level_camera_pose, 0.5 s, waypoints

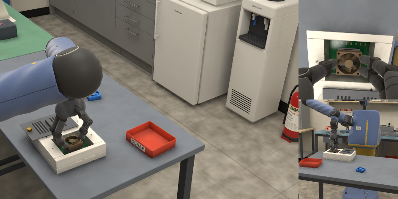R -239 941 1294, 0 100 0, -81 0 -58, 51, tips 0 -37 177, 15 36 178, -15 36 178. Camera 1020, 2 51 86, 100 -5 0
R440735574500600500419500442051t500500500i500500500m500500500

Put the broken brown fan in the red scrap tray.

R452727578501600500412500452036t500510498i500492499m500492499
